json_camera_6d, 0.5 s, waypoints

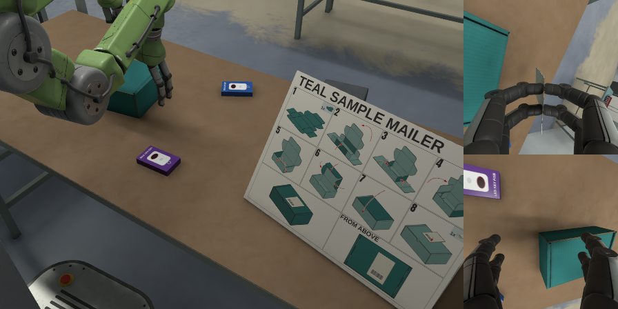R -230 -175 1069, -27 64 72, -88 -46 7, 126, tips 19 -73 146, 18 73 146, -18 73 146, -18 -73 146. L -308 -400 1216, 6 24 97, 7 -97 24, 0, tips 18 10 129, 18 -3 128, -18 -3 129, -18 9 129. Base. Camera 1494, 0 -74 -67
{"right": {"position": [-0.230, -0.175, 1.069], "rotation": [-0.379, 0.615, -0.692, -0.884, -0.461, 0.075], "gripper": 0.126, "thumb": [0.019, -0.073, 0.146], "index": [0.018, 0.073, 0.146], "middle": [-0.018, 0.073, 0.146], "ring": [-0.018, -0.073, 0.146]}, "left": {"position": [-0.308, -0.400, 1.216], "rotation": [-0.995, -0.056, 0.080, 0.074, -0.968, 0.238], "gripper": 0.000, "thumb": [0.018, 0.010, 0.129], "index": [0.018, -0.003, 0.128], "middle": [-0.018, -0.003, 0.129], "ring": [-0.018, 0.009, 0.129]}, "base": [0.000, 0.000, 0.000]}

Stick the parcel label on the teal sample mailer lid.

{"right": {"position": [-0.177, -0.237, 1.168], "rotation": [-0.387, 0.617, -0.686, -0.881, -0.467, 0.077], "gripper": 0.126, "thumb": [0.019, -0.073, 0.146], "index": [0.018, 0.073, 0.147], "middle": [-0.018, 0.073, 0.147], "ring": [-0.018, -0.073, 0.147]}, "left": {"position": [-0.319, -0.296, 1.166], "rotation": [-0.921, -0.261, 0.288, 0.300, -0.949, 0.097], "gripper": 0.000, "thumb": [0.018, 0.005, 0.126], "index": [0.018, 0.001, 0.126], "middle": [-0.018, 0.000, 0.127], "ring": [-0.018, 0.003, 0.125]}, "base": [0.000, 0.000, 0.000]}
